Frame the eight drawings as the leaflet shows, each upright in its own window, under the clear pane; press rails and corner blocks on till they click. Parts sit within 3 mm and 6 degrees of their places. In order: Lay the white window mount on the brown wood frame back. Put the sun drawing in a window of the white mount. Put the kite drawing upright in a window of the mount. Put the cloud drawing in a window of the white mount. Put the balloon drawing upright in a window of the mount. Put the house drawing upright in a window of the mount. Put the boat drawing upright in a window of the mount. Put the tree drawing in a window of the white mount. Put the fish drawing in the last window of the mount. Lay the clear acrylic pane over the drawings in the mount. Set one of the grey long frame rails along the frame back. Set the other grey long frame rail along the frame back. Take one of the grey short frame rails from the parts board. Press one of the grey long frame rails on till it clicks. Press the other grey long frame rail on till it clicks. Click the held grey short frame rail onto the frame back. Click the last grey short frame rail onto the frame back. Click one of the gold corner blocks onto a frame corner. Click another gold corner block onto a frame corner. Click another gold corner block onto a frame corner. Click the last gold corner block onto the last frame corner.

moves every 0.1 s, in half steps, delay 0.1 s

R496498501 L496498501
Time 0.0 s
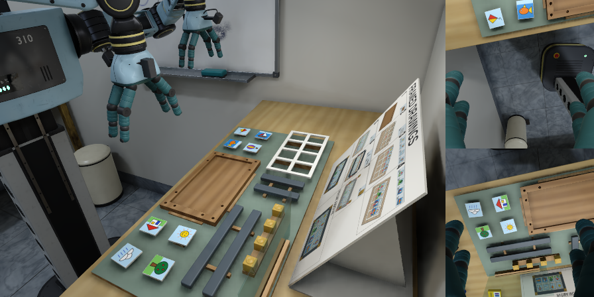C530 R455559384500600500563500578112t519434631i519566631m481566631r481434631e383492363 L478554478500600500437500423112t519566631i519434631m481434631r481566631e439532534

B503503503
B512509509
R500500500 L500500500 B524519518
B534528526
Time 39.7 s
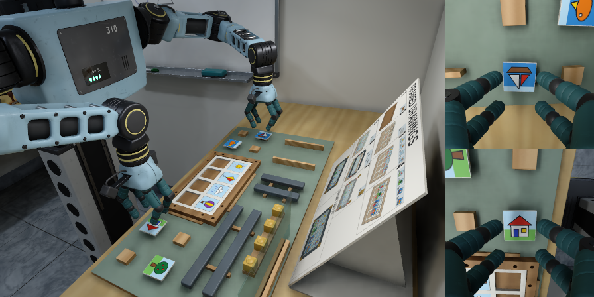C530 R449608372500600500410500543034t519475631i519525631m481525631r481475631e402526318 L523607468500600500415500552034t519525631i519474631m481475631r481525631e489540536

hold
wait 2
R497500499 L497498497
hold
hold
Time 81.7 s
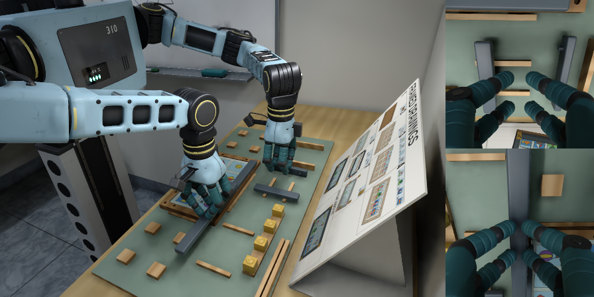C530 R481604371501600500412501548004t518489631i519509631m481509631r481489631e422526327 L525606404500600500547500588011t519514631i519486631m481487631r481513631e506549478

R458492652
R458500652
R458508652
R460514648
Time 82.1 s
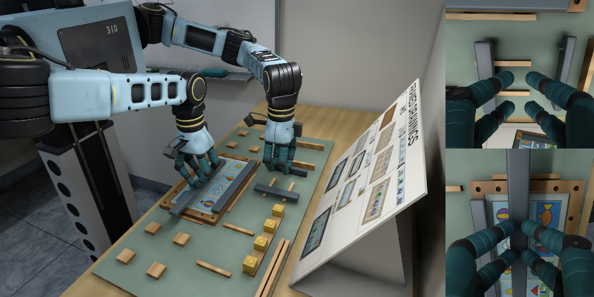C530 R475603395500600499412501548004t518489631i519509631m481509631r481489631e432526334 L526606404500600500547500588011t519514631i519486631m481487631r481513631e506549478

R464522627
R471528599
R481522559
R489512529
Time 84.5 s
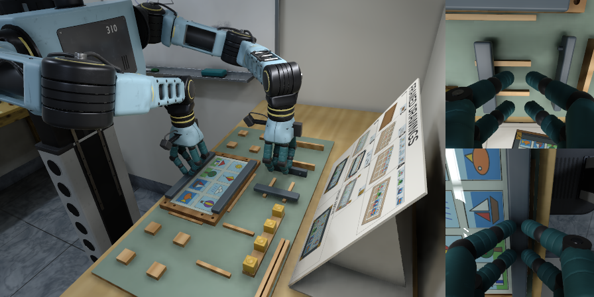C530 R467612418500600500412500547004t518489631i519509631m481509631r481489631e445532350 L525606404500600500547500588011t519514631i519486631m481487631r481513631e506549478

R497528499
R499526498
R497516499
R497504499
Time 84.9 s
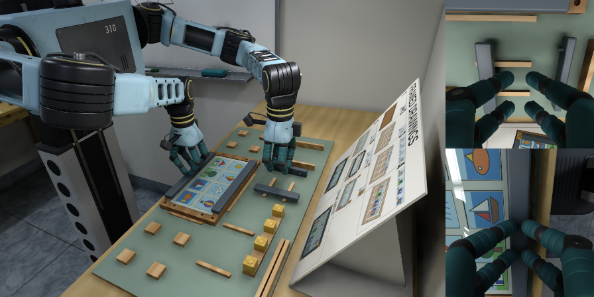C530 R467612418501600500412501547005t518489631i519510631m481509631r481489631e445532350 L525606404500600500547500588011t519514631i519486631m481487631r481513631e505549478

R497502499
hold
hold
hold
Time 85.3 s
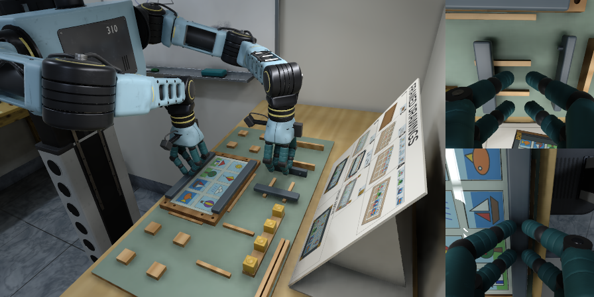C530 R467612418500600500412500547005t518489631i519510631m481510631r481489631e445532350 L526606404500600500547500588011t519514631i519486631m481487631r481513631e506549478

hold
hold
L512490532489502505500t500502500i500499500m500498500r500502500
L526482561479502512500
L538486582472502515500
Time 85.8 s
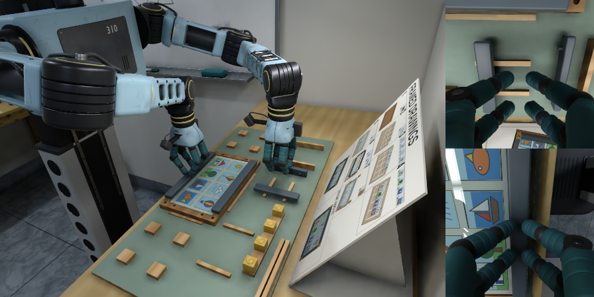C530 R467612418500600500412500547005t518489631i519510631m481510631r481489631e445532350 L526606405499600499548501588011t519514631i519486631m481486631r481514631e506549479

R498502501 L535498581472502515500i500499500
L523504555481502511500
L512504530
hold
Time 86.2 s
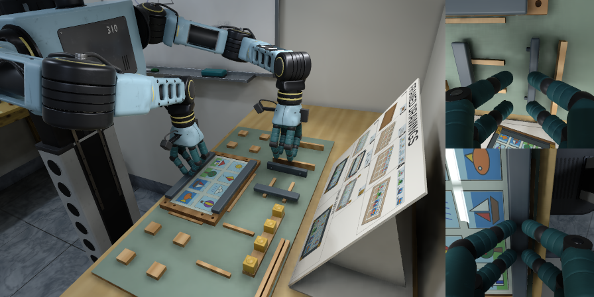C530 R467612418500600500412500547005t518489631i519510631m481510631r481489631e445532350 L531605417492598484548518586014t519515631i519485631m481485631r481515631e506550496

hold
L498498501500500500500
hold
L498510501
L497532499
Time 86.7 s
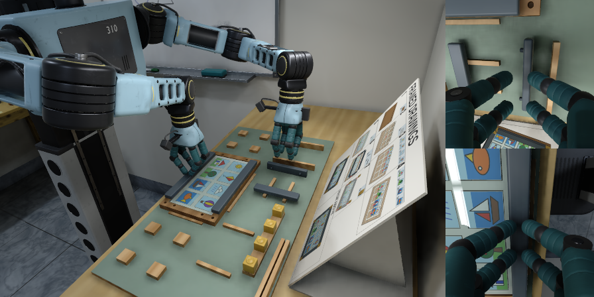C530 R467612418500600500412500547005t518489631i519510631m481510631r481489631e445532350 L532605418490598483548520585014t519515631i519485631m481485631r481515631e505550497

L497544499
L497542499
L497530497
L494516492
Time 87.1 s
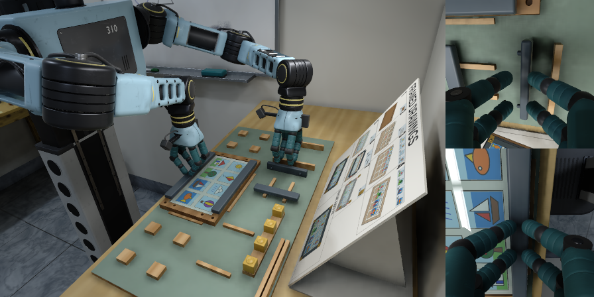C530 R467612418500600500412500547005t518489631i519510631m481510631r481489631e445532350 L532611418490598483548520585014t519515631i519485631m481485631r481515631e505552497

L490504487
L488498484
L488494484
L488494484
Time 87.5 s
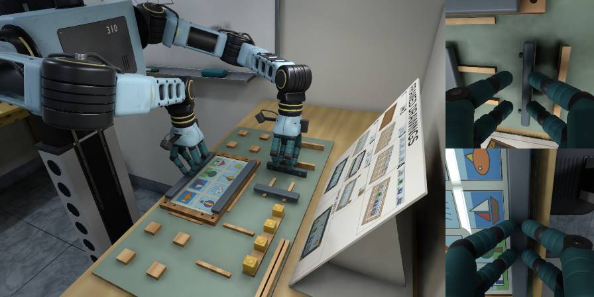C530 R467612418500600500412500547005t518489631i519510631m481510631r481489631e445532350 L531612416490598483548520585014t519515631i519485631m481485631r481515631e504553495

L490496483
L490498483
L491500486
Lt500500501
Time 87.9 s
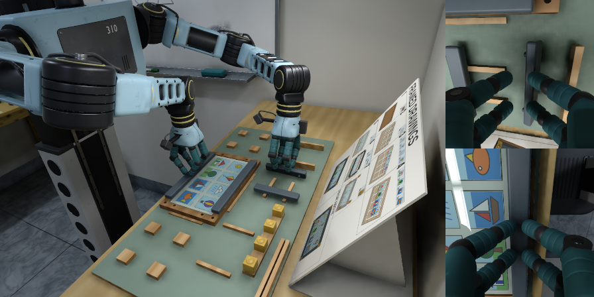C530 R467612418500600500412500547005t518489631i519510631m481510631r481489631e445532350 L529612413490598483548520585014t519515631i519485631m481485631r481515631e505554493

L497494499r500500501
L502484508
L503468512
L502456510
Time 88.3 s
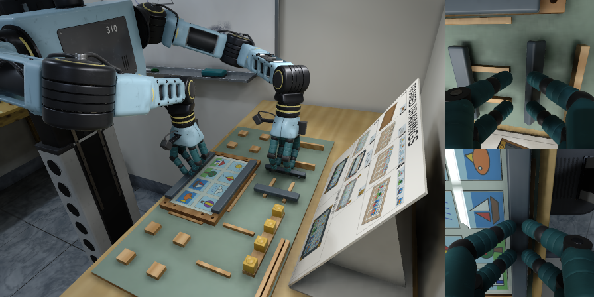C530 R467612418500600500412500547005t518489631i519510631m481510631r481489631e445532350 L529611413490598483548520585014t519515631i519485631m481485631r481515631e505553493

L500458504
L500470500
hold
hold
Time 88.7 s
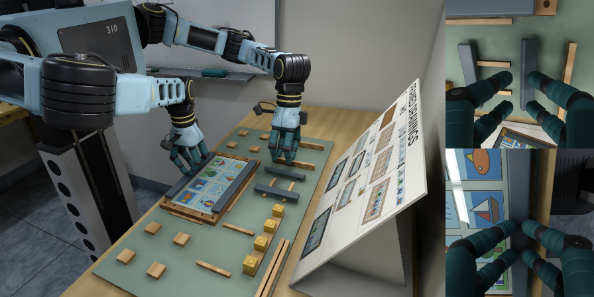C530 R467612418500600500412500547005t518489631i519510631m481510631r481489631e445532350 L530605414491598483548520585014t519515632i519485631m481485631r481515631e505551494

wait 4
L497500499
hold
hold
Rt500510496i500486493m500484493r500515493 L503504516478502515500t500498500i500501500m500501500r500499500
R497500499t500505498i500493497m500492497r500508497 L511508533457502526500
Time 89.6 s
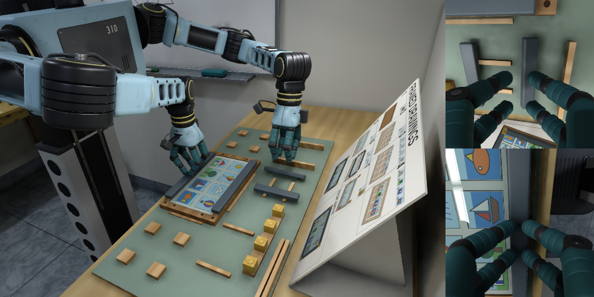C530 R467612418500600500412500547005t518489631i519510631m481510631r481489631e445532350 L530605414490598483548520585014t519515632i519485631m481485631r481515631e505551494

Rt500499499i500501499m500501499r500500499 L516522545444502532500e476526582
R498496501t500497500i500504500m500504500r500497500 L518530544445500530500i500501500m500501500
R498488501m500505500 L512526532461500520500
R501478497500498500500
